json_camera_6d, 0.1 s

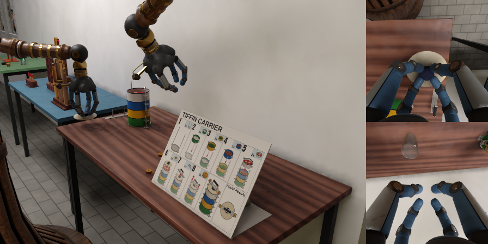R -31 -150 1318, 44 61 66, 6 -75 65, 35, tips 0 -27 179, 27 0 179, 0 27 179, -27 0 179. L -480 -50 1643, -1 94 34, -99 -5 13, 29, tips 0 24 178, 24 0 178, 0 -25 178, -25 -1 179. Base. Camera 581, 0 -94 -34
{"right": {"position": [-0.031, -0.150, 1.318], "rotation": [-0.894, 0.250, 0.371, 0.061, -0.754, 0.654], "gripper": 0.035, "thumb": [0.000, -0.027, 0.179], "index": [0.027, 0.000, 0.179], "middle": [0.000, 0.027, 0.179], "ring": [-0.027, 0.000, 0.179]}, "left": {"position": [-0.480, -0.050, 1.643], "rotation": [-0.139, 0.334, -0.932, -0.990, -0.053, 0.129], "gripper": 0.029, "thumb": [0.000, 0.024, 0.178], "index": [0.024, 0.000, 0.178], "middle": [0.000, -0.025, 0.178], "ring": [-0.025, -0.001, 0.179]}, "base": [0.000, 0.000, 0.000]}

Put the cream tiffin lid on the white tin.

{"right": {"position": [-0.031, -0.150, 1.318], "rotation": [-0.894, 0.249, 0.371, 0.061, -0.754, 0.654], "gripper": 0.035, "thumb": [0.000, -0.027, 0.179], "index": [0.027, 0.000, 0.179], "middle": [0.000, 0.027, 0.179], "ring": [-0.027, 0.000, 0.179]}, "left": {"position": [-0.480, -0.055, 1.642], "rotation": [-0.139, 0.332, -0.933, -0.990, -0.054, 0.128], "gripper": 0.014, "thumb": [0.000, 0.003, 0.167], "index": [-0.003, 0.001, 0.162], "middle": [0.000, 0.002, 0.162], "ring": [0.004, 0.000, 0.162]}, "base": [0.000, 0.000, 0.000]}
